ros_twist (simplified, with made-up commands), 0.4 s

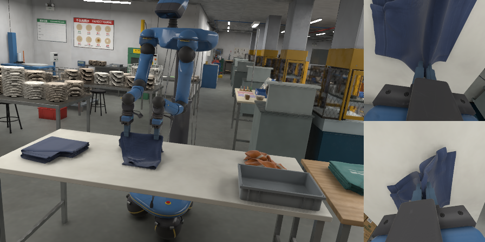R 516 177 129, 0 0 -100, -79 -62 0, 13. L 399 326 130, 0 0 -100, -79 -62 0, 9. Base. Camera 1501 1622 687, -69 -68 -25, -71 70 8

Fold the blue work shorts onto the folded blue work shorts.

right_twist: {linear: {x: -0.001, y: 0.001, z: 0.091}, angular: {x: 0.00, y: 0.00, z: 0.00}}
right_gripper: {position: 0.006}
left_twist: {linear: {x: 0.000, y: 0.000, z: 0.090}, angular: {x: 0.00, y: 0.00, z: 0.00}}
left_gripper: {position: 0.005}
cmd_vel: {linear: {x: 0.000, y: 0.000}, angular: {z: 0.000}}
